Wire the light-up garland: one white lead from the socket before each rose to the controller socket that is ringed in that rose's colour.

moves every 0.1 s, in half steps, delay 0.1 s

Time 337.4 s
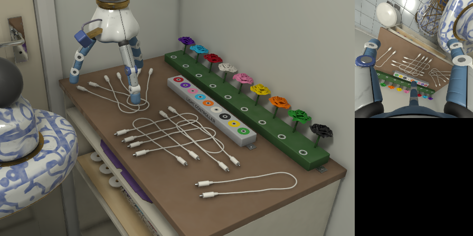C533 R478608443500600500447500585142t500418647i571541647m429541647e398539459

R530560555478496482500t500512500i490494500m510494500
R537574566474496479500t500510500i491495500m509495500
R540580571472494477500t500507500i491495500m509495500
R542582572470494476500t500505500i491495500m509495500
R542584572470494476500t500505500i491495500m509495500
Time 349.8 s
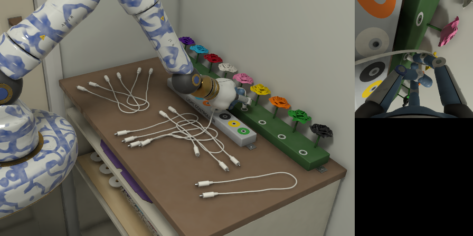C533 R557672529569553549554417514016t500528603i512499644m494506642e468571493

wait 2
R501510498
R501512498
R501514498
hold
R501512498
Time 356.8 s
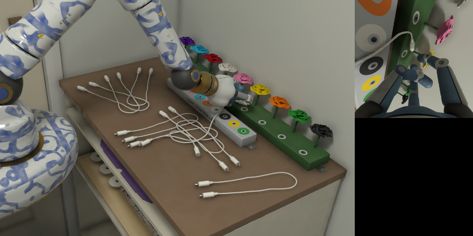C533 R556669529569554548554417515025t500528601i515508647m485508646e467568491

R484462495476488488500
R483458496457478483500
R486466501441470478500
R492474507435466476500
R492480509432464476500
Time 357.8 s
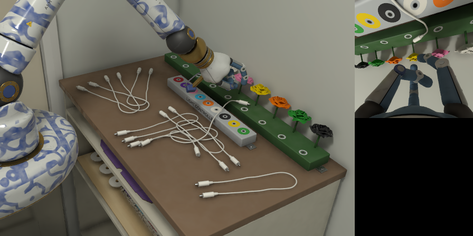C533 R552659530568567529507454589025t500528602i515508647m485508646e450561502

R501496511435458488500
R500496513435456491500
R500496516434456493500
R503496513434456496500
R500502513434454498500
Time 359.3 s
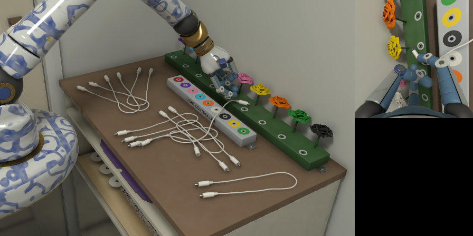C533 R552666538563576487425564515025t500528602i515509647m485509646e464571501

R500500500
R502500501
R506502499
R513504497
R518506497
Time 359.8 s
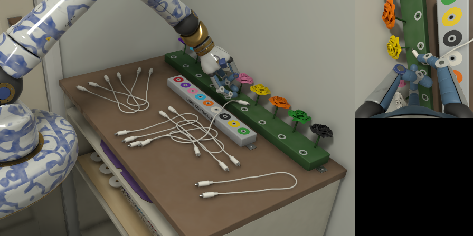C533 R552667538563577487425564516026t500528602i515509647m485509646e464572501

R523508498
R523512498
R521514496
R513520497
R506524499
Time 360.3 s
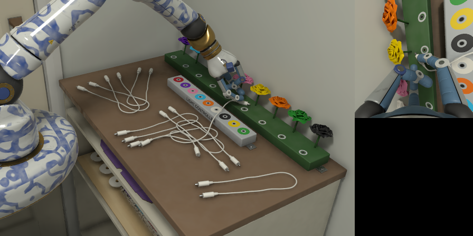C533 R558669537563577487425564516026t500528602i515509647m485509646e467575501

R500520503
R500514500500498500500
hold
hold
hold
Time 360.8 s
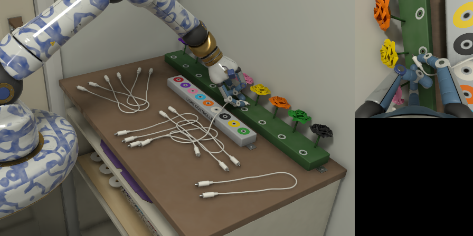C533 R558674537563577487425564515026t500528602i515509647m485509646e469578502

Ri491495499m509495499
Ri481489489m518490490
Rm518490489
Ri481490487m519491487
Ri479495487m520495487
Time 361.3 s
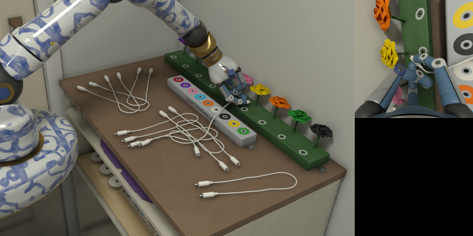C533 R558674537563577487425564515016t500528602i510500644m490501644e469578502

Ri479497488
Ri480499489
Rt500500499m520497488
hold
hold
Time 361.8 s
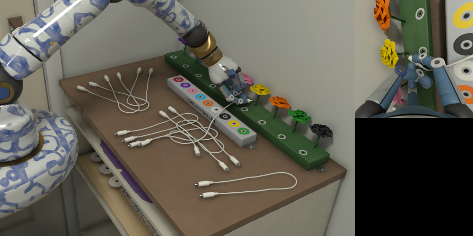C533 R558674537563577487425564515016t500528602i510498644m490499644e469578502

hold
hold
hold
R495482493502504501500
R490466484505510504500
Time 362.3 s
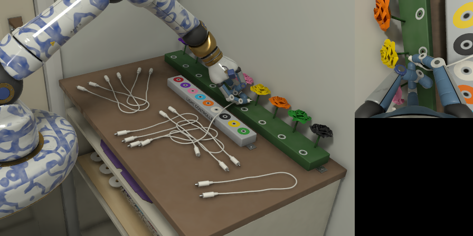C533 R558674537563577487425564515016t500528601i510498644m490499644e469578502

R479456462509520508500
R467458445514530511500
R462466433514538514500
R460474429514542514500
R460482426513544516500
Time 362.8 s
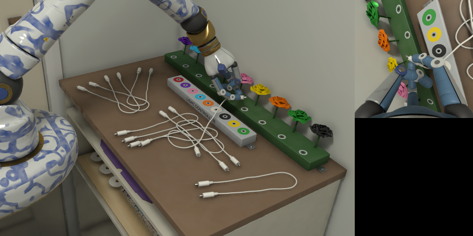C533 R551664525553583482427555540016t500528602i510498644m491500644e465568494

R458486425511546514500
R458490425510548513500
R458492425507548513500
R458494425506548512500
R458496425504548511500
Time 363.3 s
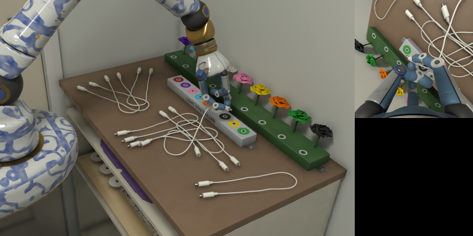C533 R539661505534590472445543571016t500528601i510498644m491500644e461560485

R458498425502548510500
R458502425501548508500
R459506423498550509500
R460512426497550507500
R460518429495548506500
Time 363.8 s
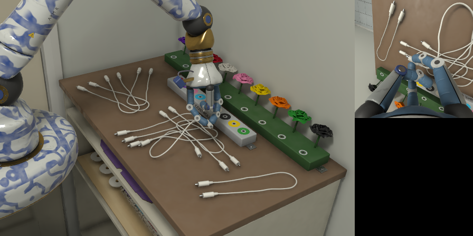C533 R527661486513592463477539589016t500528602i510498644m491500644e459557480

R461524430493544505500
R464536433492542504500
R467548440490538502500
R474564453492530501500e534528499
R481570466493522502500
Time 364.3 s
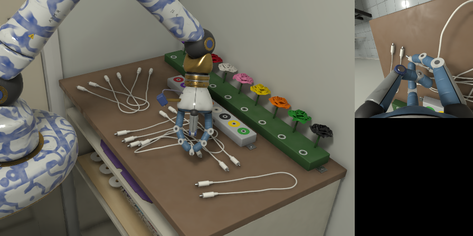C533 R518669470496590457508543590016t500528601i510498644m491500644e462559478

R491562480496512502500
R496544492494506501500
R499524502479502504500
R499510507461500507500
R502504510450498508500
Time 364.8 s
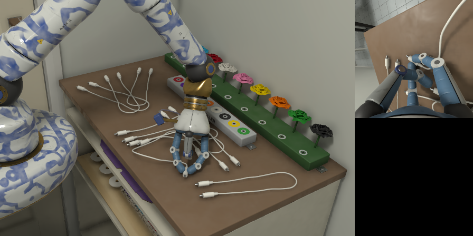C533 R515682465488584446517555582016t500528602i510498644m490499644e470567482

R501504508450498508500
R501504506465500505500
hold
hold
hold
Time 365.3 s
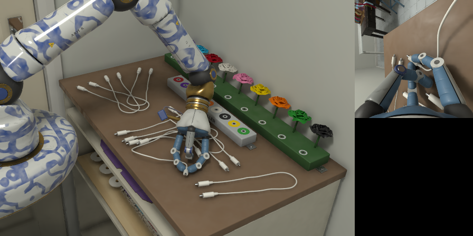C533 R515682465485564425513577563016t500528601i510497644m490499643e474580495

hold
hold
hold
hold
hold
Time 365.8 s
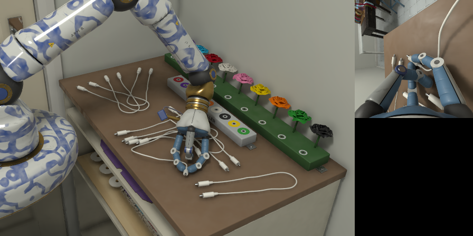C533 R515682465485564425513577563016t500528602i510497644m490499643e474580496

hold
hold
R502476501503500500500
R504452508507502495500
R511430524518504481500
R522420543531508468500
